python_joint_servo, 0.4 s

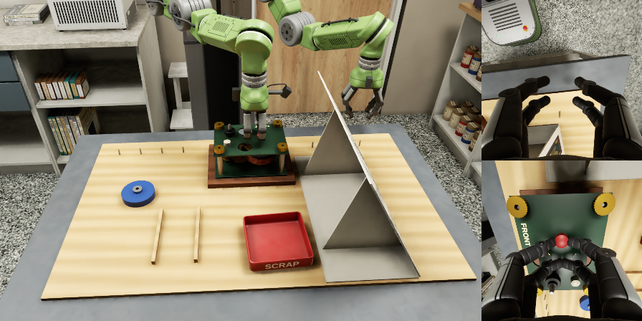R joints -26 16 63 20 43 -123 74, 554 29 116, -1 0 -100, 100 -10 -1, 14, tips 18 -15 145, 18 15 146, -18 5 141, -18 -4 141. L joints 28 -15 52 75 59 -146 -74, 417 380 69, -1 0 -100, 24 97 0, 38, tips 18 27 147, 18 -27 147, -18 -27 147, -18 27 147. Torso joints 792. Base. Camera 1405 -113 698, -78 10 -61, 14 99 -2
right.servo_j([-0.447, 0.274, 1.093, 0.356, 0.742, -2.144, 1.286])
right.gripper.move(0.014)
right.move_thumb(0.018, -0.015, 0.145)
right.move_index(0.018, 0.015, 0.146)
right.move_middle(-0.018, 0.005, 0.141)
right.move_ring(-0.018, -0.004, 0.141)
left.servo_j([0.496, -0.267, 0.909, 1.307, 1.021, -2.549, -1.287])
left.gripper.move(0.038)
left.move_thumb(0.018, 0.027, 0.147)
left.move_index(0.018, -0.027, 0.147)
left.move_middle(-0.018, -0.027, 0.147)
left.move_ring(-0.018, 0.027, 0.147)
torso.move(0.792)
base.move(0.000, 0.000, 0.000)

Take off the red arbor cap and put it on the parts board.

right.servo_j([-0.447, 0.278, 1.106, 0.349, 0.752, -2.158, 1.294])
right.gripper.move(0.000)
right.move_thumb(0.018, 0.015, 0.128)
right.move_index(0.018, -0.027, 0.117)
right.move_middle(-0.018, -0.025, 0.121)
right.move_ring(-0.018, 0.026, 0.120)
left.servo_j([0.496, -0.267, 0.908, 1.307, 1.021, -2.548, -1.288])
